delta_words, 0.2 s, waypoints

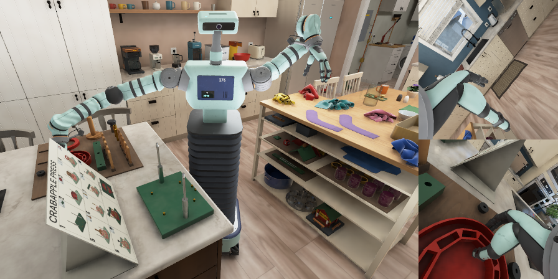R -630 614 817, -1 100 0, 21 0 -98, 52, tips 13 7 105, 18 71 106, 3 71 105. L 418 221 904, 0 100 0, -39 0 92, 81, tips 13 10 103, 18 -89 104, 3 -90 105. Base. Camera 644, 0 49 87, 100 -1 0

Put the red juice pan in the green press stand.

R down 1 tipright 1 close 8t500505500i500496500m500495500 L right 1 tipaway 0 B500500501
